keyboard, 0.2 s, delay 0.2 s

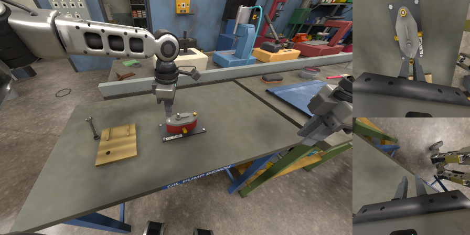R 342 248 190, -1 100 0, -38 0 -92, 20. L -27 277 327, 0 100 0, -10 0 -100, 11. Base. Head 7 43. Camera 391, 0 69 73, 100 0 0

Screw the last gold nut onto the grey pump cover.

L> f9 w1 q3 j1 x11
